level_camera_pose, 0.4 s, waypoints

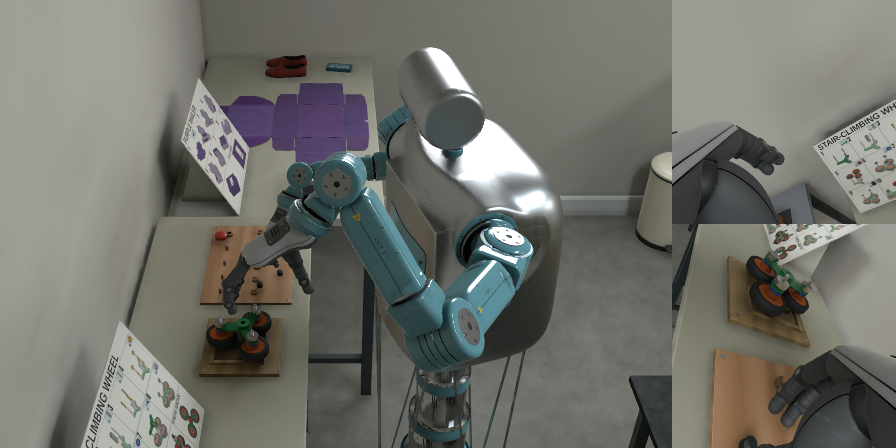R -140 1381 1808, 0 100 0, -62 0 -79, 27, tips 15 26 124, 24 68 125, 6 67 125. L -95 845 1016, 0 100 0, 96 0 29, 96, tips 15 12 123, 21 -106 124, 4 -106 125. Base. Camera 1437, 0 58 82, 100 0 0
R465845702500600500438500421027t500500500i500500500m500500500 L476711504500600500596500529096t500500500i500500500m500500500 B500500500

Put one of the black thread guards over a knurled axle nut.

R465847702500600500438500421015t501511498i499493499m500494499
